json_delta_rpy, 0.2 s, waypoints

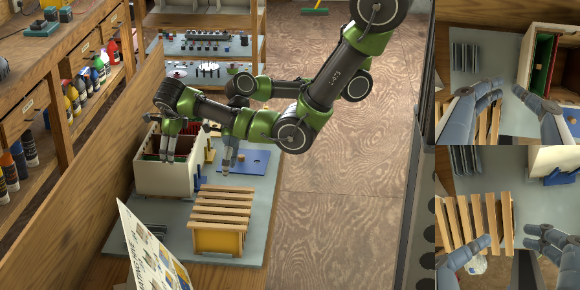R 452 53 162, 14 14 -98, 2 -99 -14, 47, tips 0 -33 132, 12 32 133, -12 30 132. L 621 35 187, 16 3 -99, 0 -100 -4, 12, tips 0 15 145, 12 -14 146, -12 -14 146. Base. Camera 196 1521 1089, 16 -85 -49, -99 -16 -4

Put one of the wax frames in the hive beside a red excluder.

{"right": {"position": {"x": -0.7, "y": 7.5, "z": -2.9}, "rotation": {"roll": 0.3, "pitch": -0.1, "yaw": 0.0}, "grip": 0.23, "thumb": {"thumb_x": 0.0, "thumb_y": 9.8, "thumb_z": -2.2}, "index": {"index_x": 0.0, "index_y": -9.9, "index_z": -2.1}, "middle": {"middle_x": 0.0, "middle_y": -10.5, "middle_z": -0.8}}, "left": {"position": {"x": -23.6, "y": 62.0, "z": 7.2}, "rotation": {"roll": -3.5, "pitch": 0.6, "yaw": -0.5}, "grip": 0.09, "thumb": {"thumb_x": 0.0, "thumb_y": -0.3, "thumb_z": -0.1}, "index": {"index_x": 0.0, "index_y": -0.2, "index_z": 0.0}, "middle": {"middle_x": 0.0, "middle_y": -0.4, "middle_z": 0.0}}, "base": {"forward": 0.0, "left": 0.1, "turn_left": 0.0}}
